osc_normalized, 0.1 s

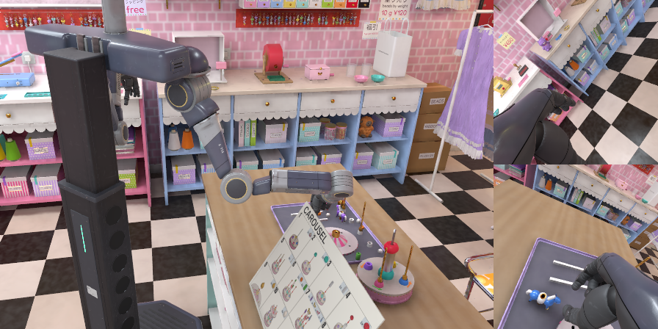R 334 -517 77, -3 21 -98, 87 49 8, 13, tips 15 27 124, 15 67 125, 6 43 71, -10 41 65, -21 39 58. L 410 368 289, 0 0 -100, -92 -39 1, 96, tips 15 12 123, 21 -106 124, 4 -106 125, -13 -107 122, -28 -104 102. Base. Camera -823 -962 858, 76 47 -44, 53 -85 3

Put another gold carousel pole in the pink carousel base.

[0.028, -0.045, 0.061, -0.097, -0.038, -0.045, 0.73, 0.000, 0.000, 0.000, 0.000, 0.000, 0.000, 0.000, -0.001, 0.007, 0.000, -0.006, 0.004, 0.000, 0.000, 0.000, 0.000, 0.000, 0.000, 0.000, 0.000, 0.000, -1.00, 0.000, 0.000, 0.000, 0.000, 0.000, 0.000, 0.000, 0.000, 0.000, 0.000, 0.000, 0.000, 0.000, 0.000, 0.000, 0.000, 0.000, 0.000]
